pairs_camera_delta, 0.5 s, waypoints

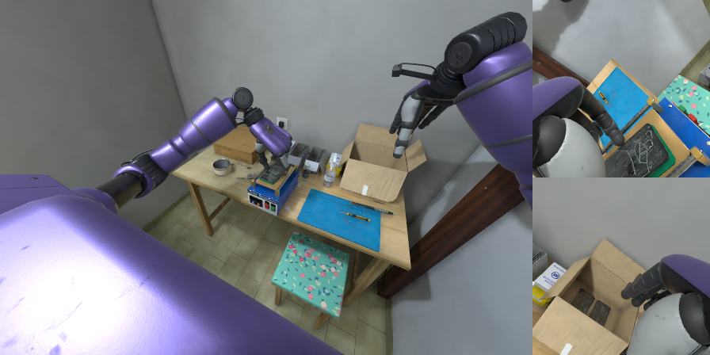R 501 -145 678, 1 77 64, 46 -57 68, 168, tips 26 -18 216, 37 182 218, 7 183 219, -22 184 213, -49 181 180. L 39 -35 849, 9 68 73, -82 -37 45, 36, tips 27 -40 210, 27 -124 214, 11 -79 109, -18 -75 98, -40 -74 89. Camera 693, -1 -76 -65

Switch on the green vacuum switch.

R: position x=+0 y=+0 z=+0 rotation rx=+0.1 ry=+0.0 rz=+0.0 | L: position x=+0 y=-20 z=-15 rotation rx=-0.1 ry=+0.1 rz=-0.2 grip=+2 thumb thumb_x=+0 thumb_y=+1 thumb_z=+1 index index_x=+0 index_y=-3 index_z=-1 middle middle_x=+0 middle_y=+1 middle_z=+15 ring ring_x=+1 ring_y=+4 ring_z=+10 little little_x=+1 little_y=+3 little_z=+7
